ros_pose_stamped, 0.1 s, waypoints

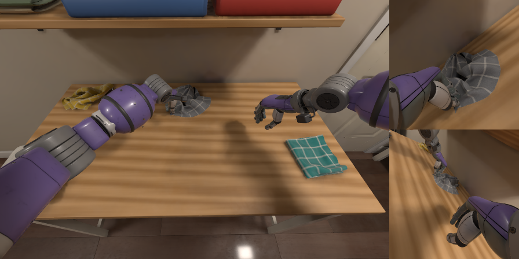R 525 -241 892, 1 1 -100, 82 57 1, 22, tips 15 28 124, 21 65 125, 4 66 125, -12 66 121. L 667 95 816, 2 0 -100, -100 5 -2, 0, tips 15 -40 125, 22 -52 126, 5 -49 124, -13 -47 122. Base. Head 0 52. Camera 158 0 1316, 62 0 -78, 0 -100 0
right_pose: {position: {x: 0.5252, y: -0.2409, z: 0.8921}, orientation: {x: 0.464, y: 0.886, z: 0.005, w: 0.002}}
right_gripper: {position: 0.0218}
right_thumb: {thumb_x: 0.0148, thumb_y: 0.0285, thumb_z: 0.1242}
right_index: {index_x: 0.0207, index_y: 0.0651, index_z: 0.1255}
right_middle: {middle_x: 0.0036, middle_y: 0.0655, middle_z: 0.1255}
right_ring: {ring_x: -0.0123, ring_y: 0.0662, ring_z: 0.1214}
left_pose: {position: {x: 0.6673, y: 0.0945, z: 0.8158}, orientation: {x: -0.690, y: 0.724, z: -0.006, w: 0.007}}
left_gripper: {position: 0.0000}
left_thumb: {thumb_x: 0.0152, thumb_y: -0.0403, thumb_z: 0.1246}
left_index: {index_x: 0.0224, index_y: -0.0516, index_z: 0.1261}
left_middle: {middle_x: 0.0045, middle_y: -0.0486, middle_z: 0.1243}
left_ring: {ring_x: -0.0125, ring_y: -0.0467, ring_z: 0.1218}
base: {forward: 0.0000, left: 0.0000, turn_left: 0.000}
head: {pan: 0.001, tilt: 0.899}

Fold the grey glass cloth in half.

right_pose: {position: {x: 0.5256, y: -0.2410, z: 0.8915}, orientation: {x: 0.464, y: 0.886, z: 0.005, w: 0.002}}
right_gripper: {position: 0.0222}
right_thumb: {thumb_x: 0.0147, thumb_y: 0.0282, thumb_z: 0.1242}
right_index: {index_x: 0.0207, index_y: 0.0653, index_z: 0.1255}
right_middle: {middle_x: 0.0037, middle_y: 0.0657, middle_z: 0.1248}
right_ring: {ring_x: -0.0123, ring_y: 0.0663, ring_z: 0.1214}
left_pose: {position: {x: 0.6643, y: 0.0965, z: 0.8168}, orientation: {x: -0.690, y: 0.724, z: -0.005, w: 0.007}}
left_thumb: {thumb_x: 0.0190, thumb_y: -0.0701, thumb_z: 0.1108}
left_index: {index_x: 0.0188, index_y: -0.0319, index_z: 0.1168}
left_middle: {middle_x: 0.0049, middle_y: -0.0421, middle_z: 0.1207}
base: {forward: 0.0000, left: -0.0004, turn_left: 0.000}
head: {pan: -0.008, tilt: 0.896}
